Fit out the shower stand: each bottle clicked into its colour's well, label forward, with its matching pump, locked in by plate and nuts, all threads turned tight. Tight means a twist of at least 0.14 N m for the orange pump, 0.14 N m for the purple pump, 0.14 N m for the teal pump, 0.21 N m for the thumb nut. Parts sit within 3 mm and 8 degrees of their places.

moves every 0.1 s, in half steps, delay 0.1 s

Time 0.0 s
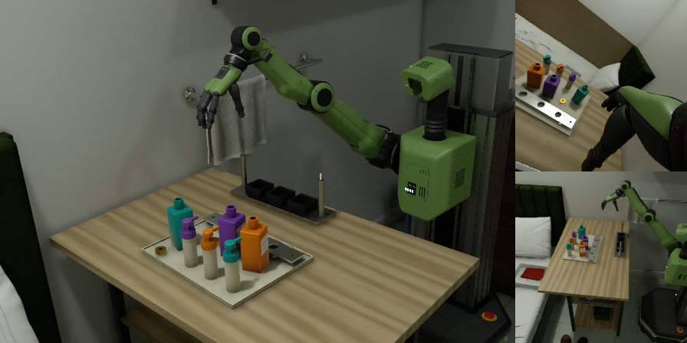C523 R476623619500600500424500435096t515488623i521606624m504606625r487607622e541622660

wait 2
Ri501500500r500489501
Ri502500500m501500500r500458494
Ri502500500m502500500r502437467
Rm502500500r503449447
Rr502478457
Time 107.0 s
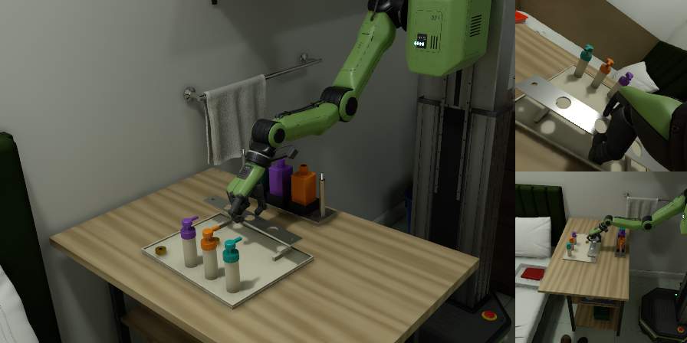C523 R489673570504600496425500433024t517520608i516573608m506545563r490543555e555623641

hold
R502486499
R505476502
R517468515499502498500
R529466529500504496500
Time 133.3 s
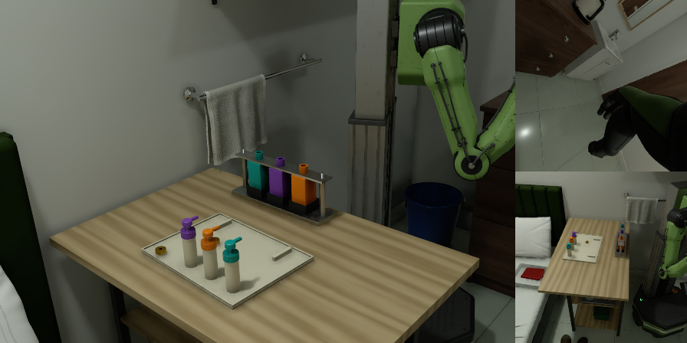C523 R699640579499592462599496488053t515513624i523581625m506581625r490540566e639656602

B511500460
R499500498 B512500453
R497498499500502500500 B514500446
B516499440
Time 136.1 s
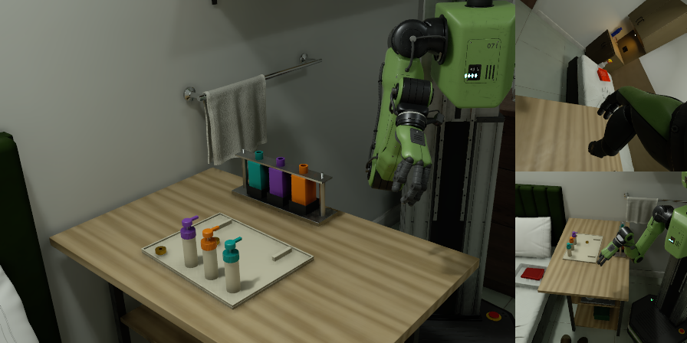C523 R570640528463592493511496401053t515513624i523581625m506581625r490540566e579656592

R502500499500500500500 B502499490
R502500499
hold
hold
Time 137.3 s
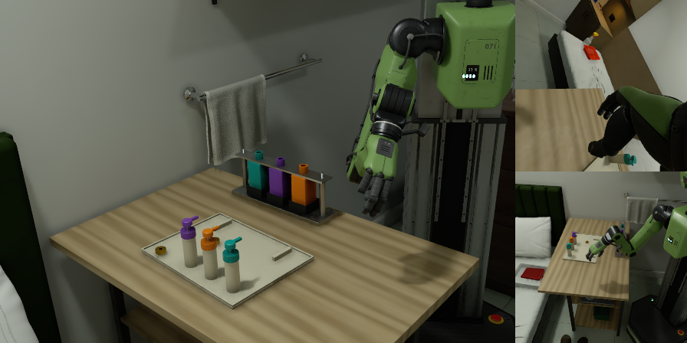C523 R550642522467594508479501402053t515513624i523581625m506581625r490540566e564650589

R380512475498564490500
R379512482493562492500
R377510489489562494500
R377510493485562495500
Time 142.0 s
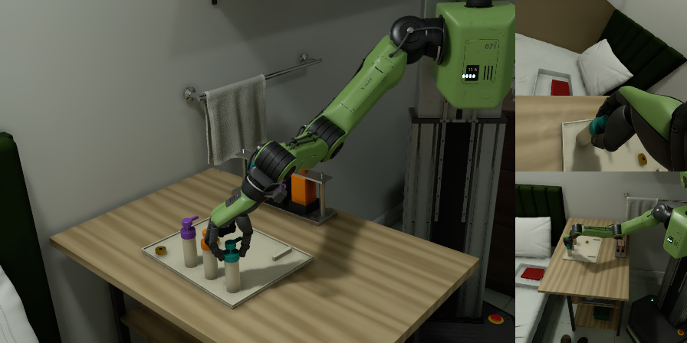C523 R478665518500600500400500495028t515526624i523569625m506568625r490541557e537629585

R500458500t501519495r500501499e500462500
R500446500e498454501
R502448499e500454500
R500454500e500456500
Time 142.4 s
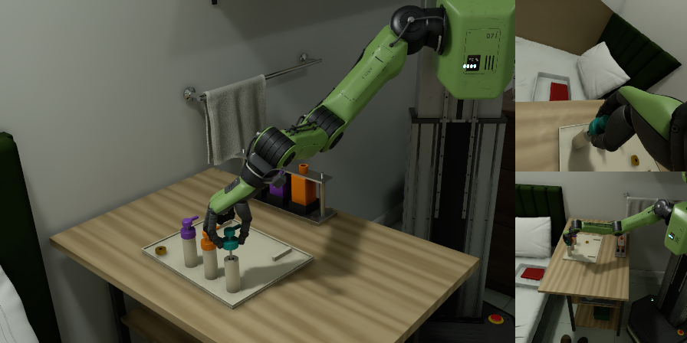C523 R478656518500600500400500495028t515526624i523569625m506568625r490542556e536622585

R500458500e501458502
R500460500e501458502
R500456500e501458502
R503462501e501460502
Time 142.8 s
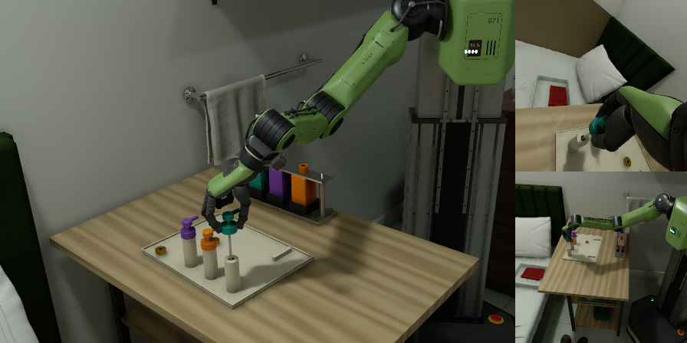C523 R478647518500600500400500495028t515526624i523569625m506568625r490542556e536613585

R500472500e503464503
R500490500
hold
R502502499
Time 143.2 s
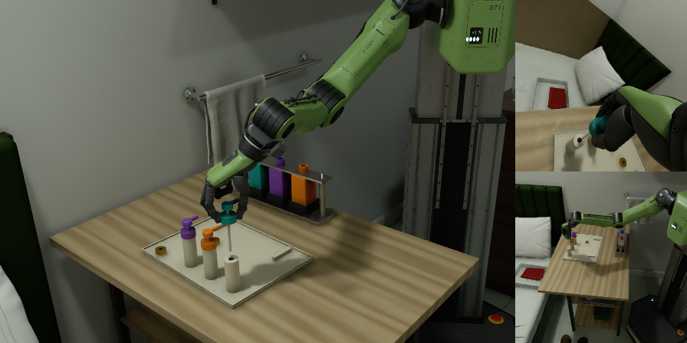C523 R478642518500600500400500495028t515526624i523569625m506568625r490542556e536606585

hold
hold
R521494494502494499500
R545490488504486499500
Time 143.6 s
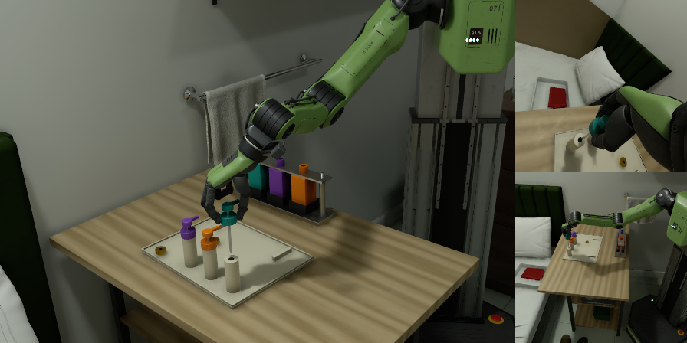C523 R479642518500600500400500494028t515526624i523569625m506568625r490542556e537606585

R577486482504478499500
R600482480506472498500
R616476477506466498500t502521494r500501499
R622476477503462497500t502524493i499488497m500490497
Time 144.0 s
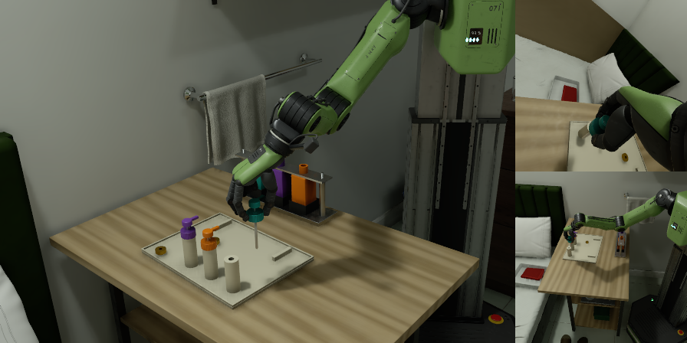C523 R495639515501600504403502478028t515526624i523569625m506568625r490542556e540611586

R627476477501458497500t503526491i499486496m500489496
R628474481501456497500t503527490m500488496
R628474486501454497500i498485496
R629472487499454498500
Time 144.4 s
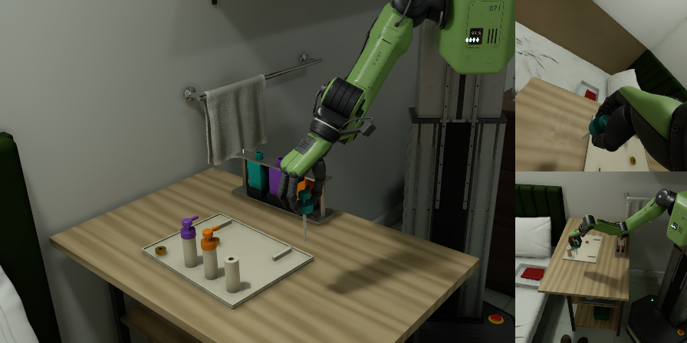C523 R521634511500600505413503450027t514527624i524569625m506568625r490543555e549618586

R630474491499452496500
R629474494497450497500
R623474496497452497500
R613474498495456498500t503525492
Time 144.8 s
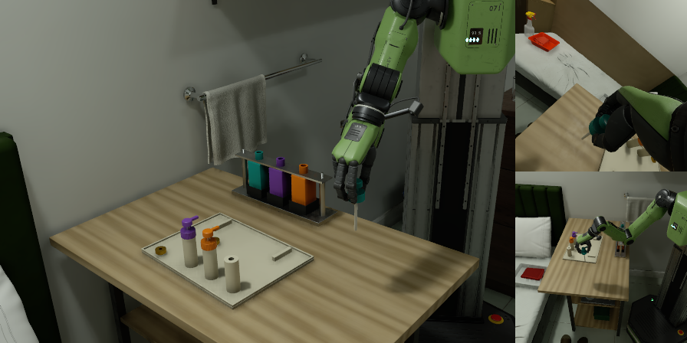C523 R546628510500600503435502424027t515527624i524569625m506568625r490543555e561625585

R588480499497466497500
R560486500497478497500
R532494498497488499500t502517495i498489497m501492497
R513498499499496498500t502515496i498490498m501493498
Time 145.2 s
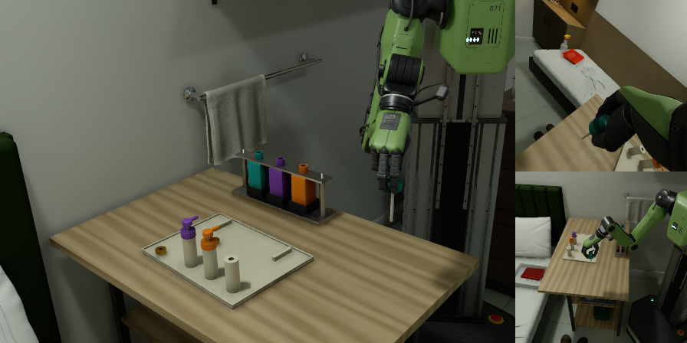C523 R562625509501600500453501412027t514526624i524569625m506568625r490543555e573628582

hold
Rt502517496
hold
R500500500
B500500498
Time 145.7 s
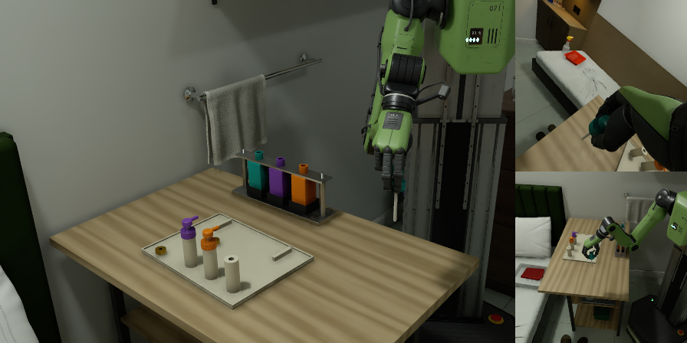C523 R563625509501600500454501411028t515525624i523569626m507568625r490543555e574628582

B500500492
B500500482
B500500471
B500500462
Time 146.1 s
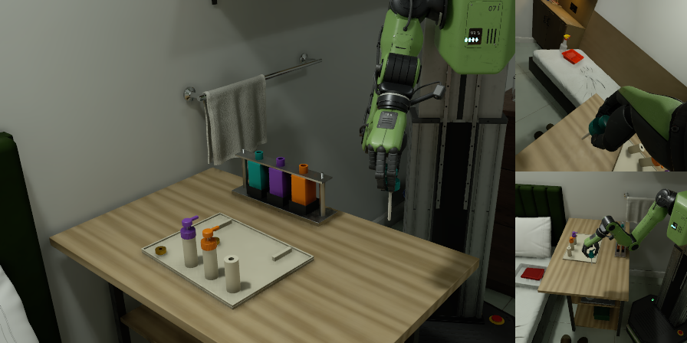C523 R559625512501600500451501413028t515525624i523569626m507568625r490543555e573628583

R499500503 B500500454
B500500446
R498500501 B500500438
R498500501500500500500 B500500432
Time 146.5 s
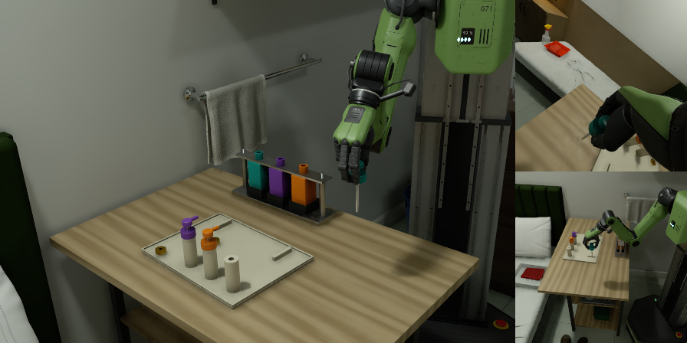C523 R544625524501600500439501421028t515525624i523569626m507568625r490543555e568629592

B500500426
B500500422
R501498502 B500500418
Rt502516496i499491498 B500500416
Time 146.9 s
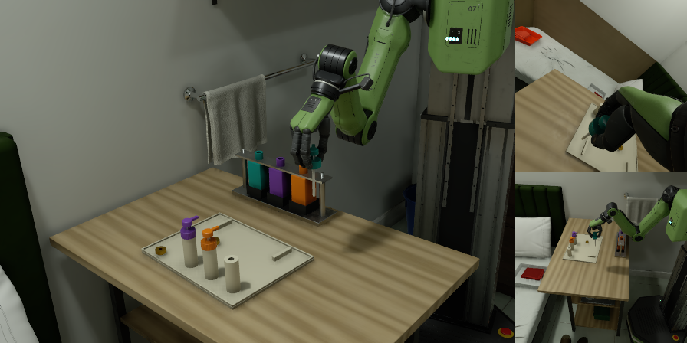C523 R523625548501600500424501436028t515525624i523569626m507568625r490543555e562629608

B500500414
B500500414
B500500415
B500500417
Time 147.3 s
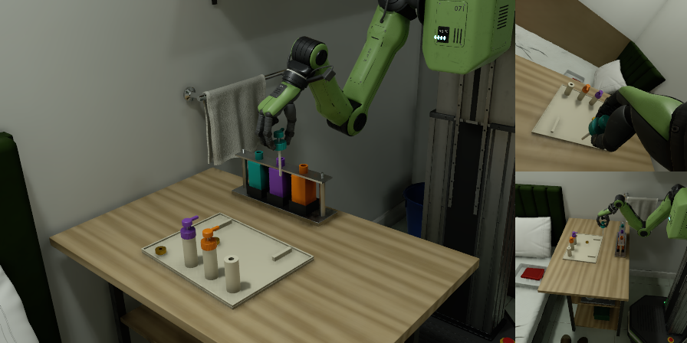C523 R507625579501600500410501456028t515525624i524569626m507568625r490543555e559629628

R500500500 B500500420
B500500425
B500500430
B500500436
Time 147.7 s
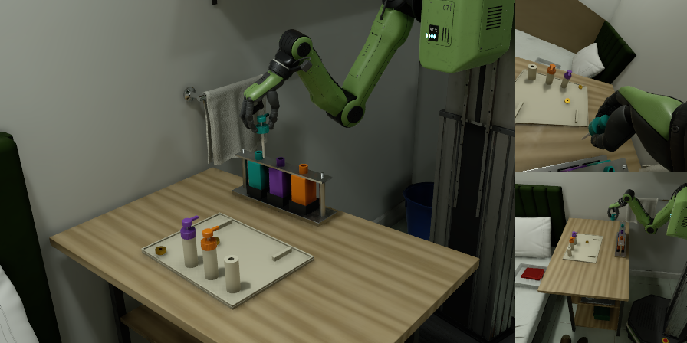C523 R500625610501600500403501477028t515525624i524569626m507568625r490543555e561629646

B500500443
B500500452
R499500498 B500500460
B500500470
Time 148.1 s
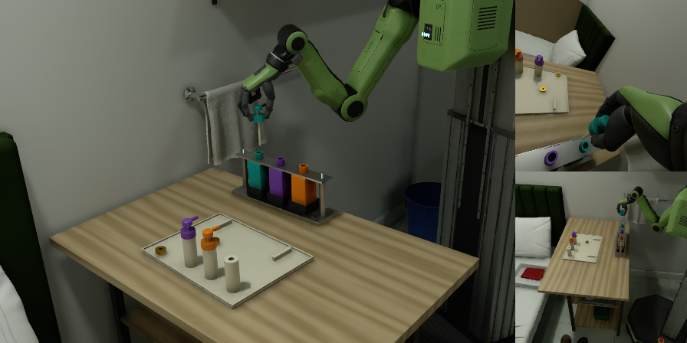C523 R499625632501600499400501493028t515525624i524569626m507568625r490543555e566629659

B500500479
B500500489
R499498498
hold
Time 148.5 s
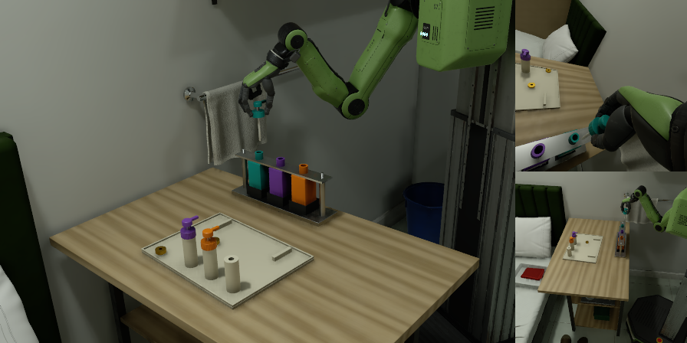C523 R499625640501600499400501498028t515525624i524569626m507568625r490543555e568629664

hold
hold
hold
R498510494500496500500
R497520486501492502500
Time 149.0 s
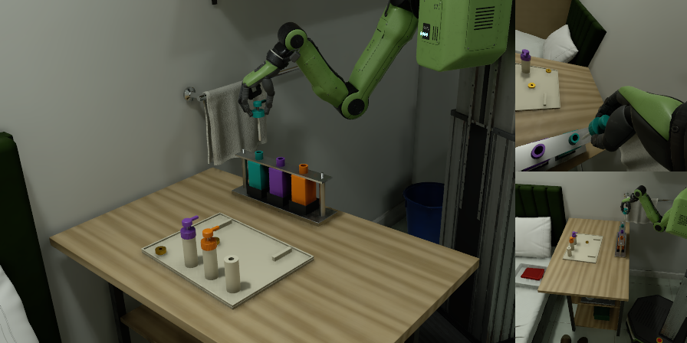C523 R499625639501600499400501498028t515525624i524569626m507568625r490543555e568628664

R496524484501492502500
R497522486500494500500
R498514490500496500500
hold
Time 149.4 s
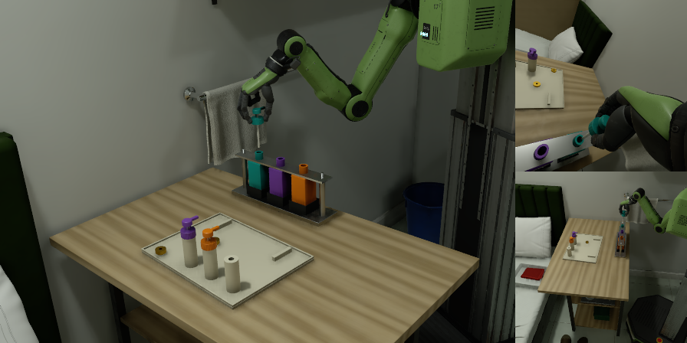C523 R498629637501600500400501493028t515525624i524569626m507568625r490543555e570630663

hold
hold
R500508500501498502500
R500520500
R503536501501496502500
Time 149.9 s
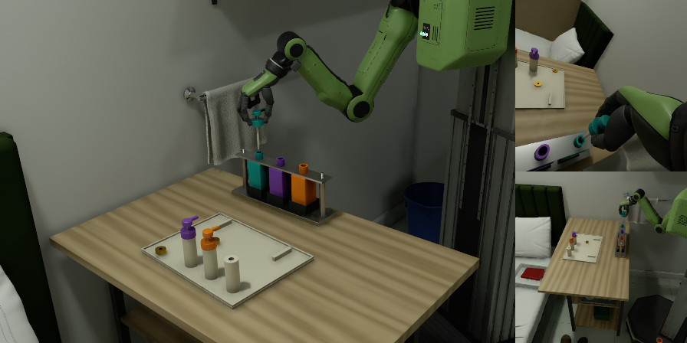C523 R498631636500600500400500491028t515525624i524569626m507568625r490543555e571630662

R502548499
R500556500
R500558500500498500500
R500556500
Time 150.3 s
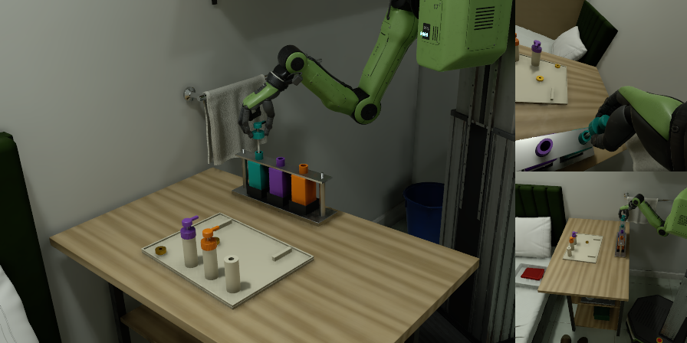C523 R498641636499600500401499490028t515525624i524569626m507568625r490543555e577633664

R500550500
R500538500
R500528500
R500522500500500500500
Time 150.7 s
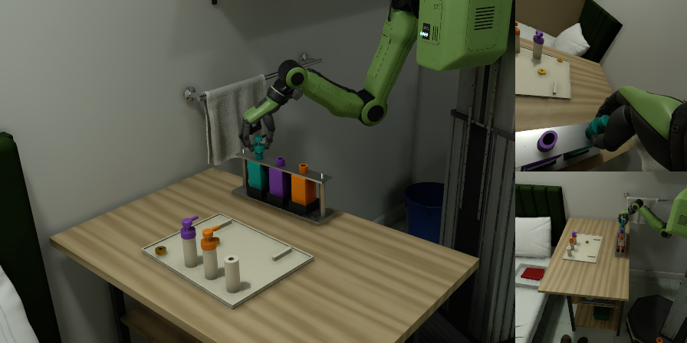C523 R498650636499600500401499489028t515525624i524569626m507568625r490543555e582635665

R502518499
hold
R500502500
Rt502518495i499490497m499492497
Rt502521494i499488497m499491497
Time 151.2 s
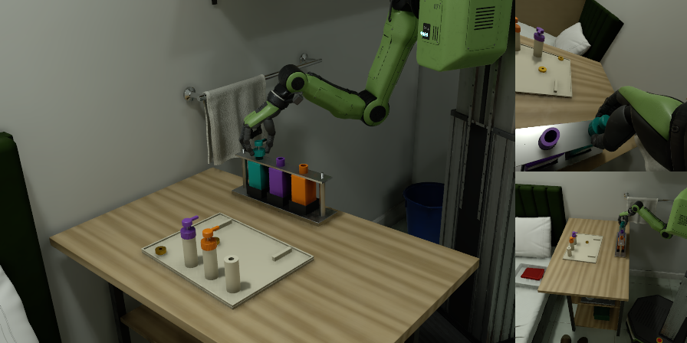C523 R498653636499600500401499489028t515525624i524568625m506568625r490543555e584635666

Rt501517496i499491498m500493498
R500502500t500506499i499497500m500498500
Rt500499500i499501500m501501500
Rt500498500i500502500m500502500
Rt500497500i500503500m500503500
Rt500496500i500504500m500504500
Rt500491500i500509500m500509500r500498504
Rr500497506
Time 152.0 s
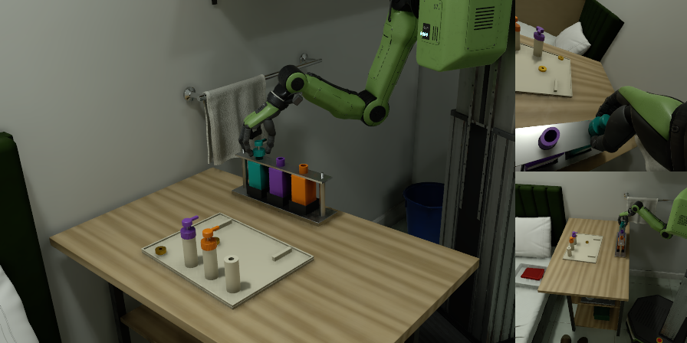C523 R498653636500600500401500489035t515522624i524572626m506572625r490543555e584636666

Rr500498508
hold
Rr500500504
Rr500500503
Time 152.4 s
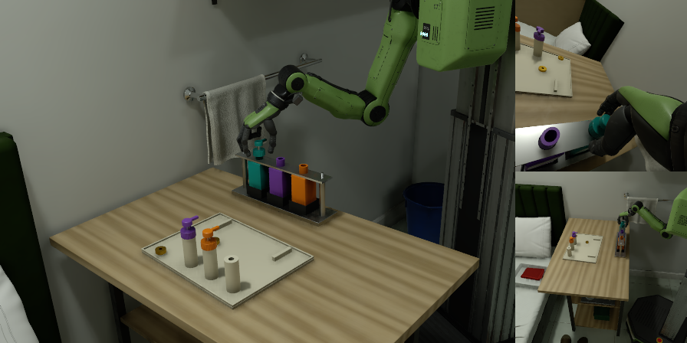C523 R498653636500600500401500489050t515514624i524580626m507579625r490541563e584636666

hold
hold
R497488499500502500500
R495474498499504498500
R493462499
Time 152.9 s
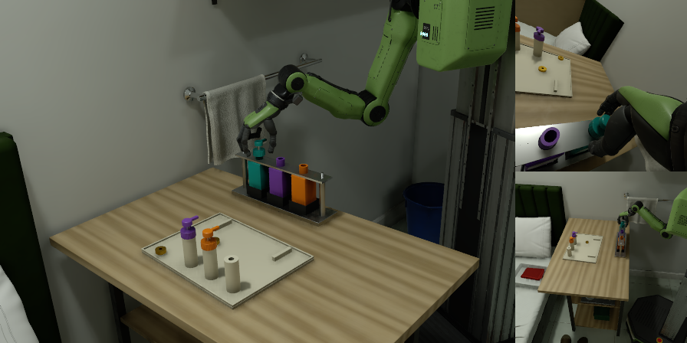C523 R498652636500600499401500489051t515514624i524580626m507579625r490541566e583635666

R491462495
R487474479497498499500
R483490464494496500500
R472500462494496500500
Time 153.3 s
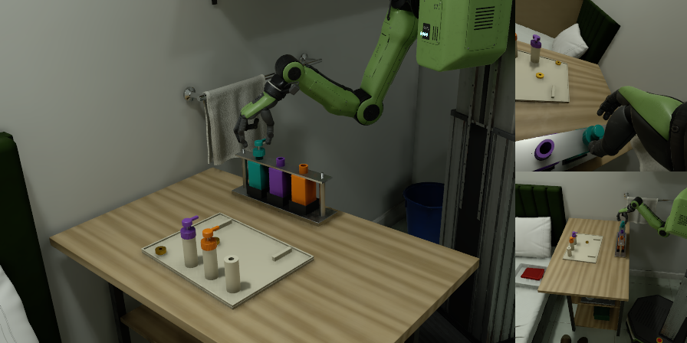C523 R496645635501600498401500490051t515514624i524580626m507579625r490541566e578634663

R461502473
R454500493500500500500
R453500512504502500500
R462500530507504501500
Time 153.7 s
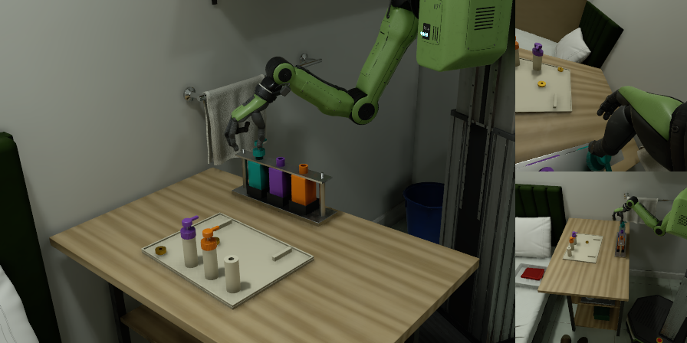C523 R489645629501600496401500488051t515514624i524580626m507579625r490541566e573631659

R476500542507506501500
R497498546507506501500
R514498546507504501500
R532500537507502501500
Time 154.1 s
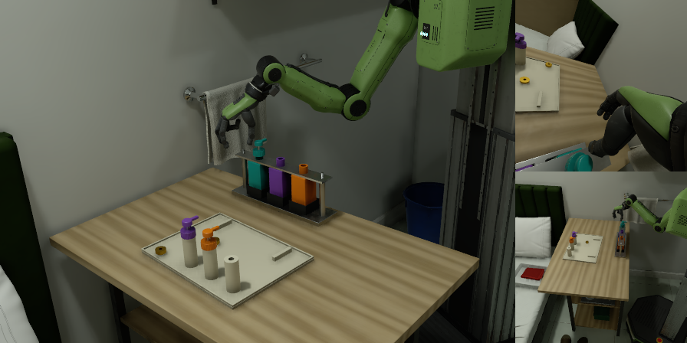C523 R483645637500600501400500492051t515514624i524580626m507579625r490541566e569629663

R542500524
R546500503500500500500
R546500486496498500500
R534502467493496499500
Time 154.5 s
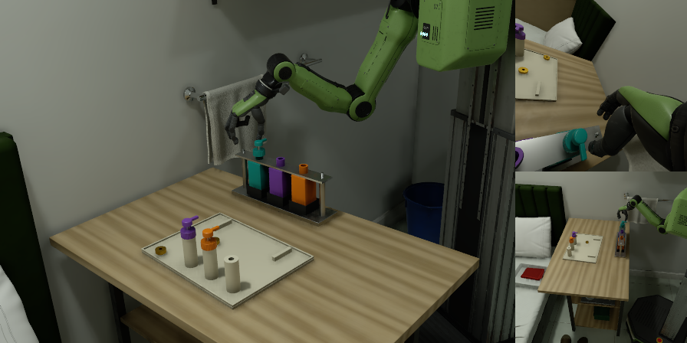C523 R491645642499600504400500493051t515514624i524580626m507579625r490541566e575632668

R521502455490496497500
R502502452490496497500
R483500453493496499500
R466500464496496500500t502499500
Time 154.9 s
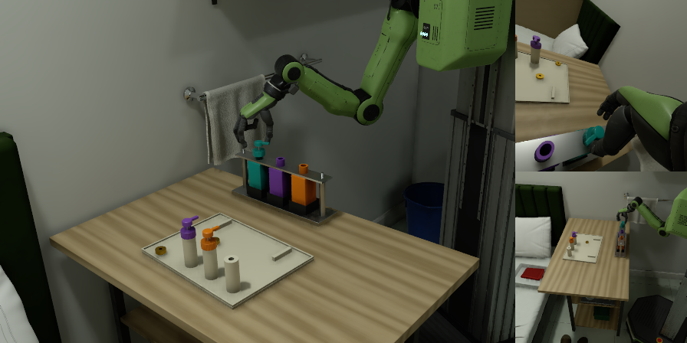C523 R496646634500600498401500490050t514514624i524580626m507579625r490541566e578634663

R455500479
R452502500502502499500t503502500
R455500518504504500500
R467500535507506501500t501504500
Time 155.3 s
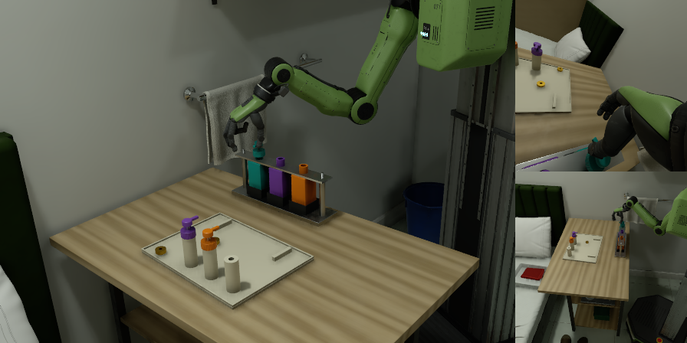C523 R488646629501600496401501489053t515511624i524580626m507579625r490541566e572631659

R482500546508506503500t500505500
R502500549510504503500t498505500
R520502546509504501500
R537502533t497501500
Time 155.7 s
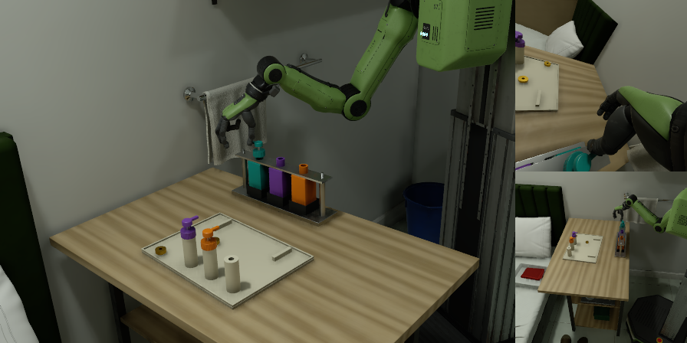C523 R484646638500600502400500492049t518516624i524580626m507579625r490541566e569629664

R548502517t497499500
R550502495498498501500t497497500
R545502478494496500500t498496500
R529500460491494499500t499495500
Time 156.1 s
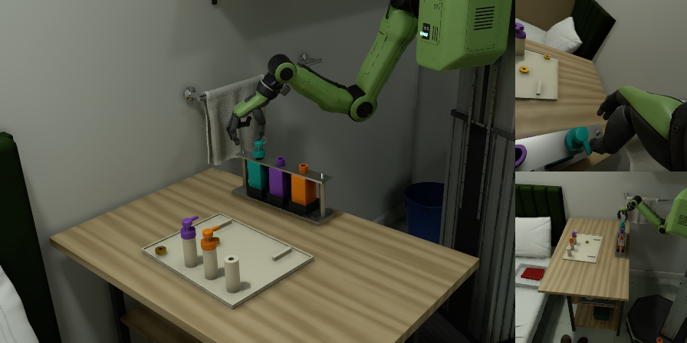C523 R492646642499600503400500493046t515519624i524580626m507579625r490541566e576632668

R513500452490494497500t500495500
R491500452492494497500t501495500
R477500458493496499500
R462500470t503498500
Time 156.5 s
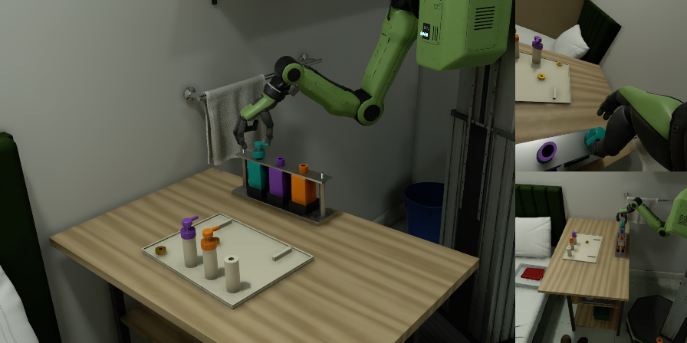C523 R495646633501600498401500489051t512513624i524580626m507579625r490541566e578634662

R454500486t504501500
R452500509503502501500
R457500526507504501500t503504501
R473500541507506501500t501506501
